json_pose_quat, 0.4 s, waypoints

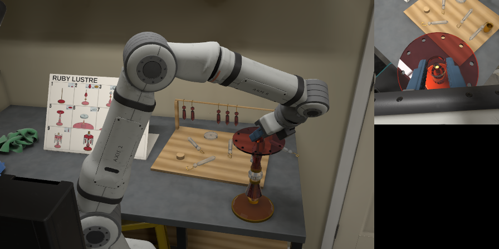R 374 -363 1087, 47 47 -74, 71 -70 1, 32. Camera -516 -348 1607, 85 18 -49, 20 -98 -2
{"arm": {"position": [0.374, -0.363, 1.087], "rotation": [0.132, -0.860, -0.364, -0.332], "gripper": 0.032}}

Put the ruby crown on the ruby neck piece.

{"arm": {"position": [0.374, -0.363, 1.069], "rotation": [0.133, -0.860, -0.364, -0.332], "gripper": 0.000}}
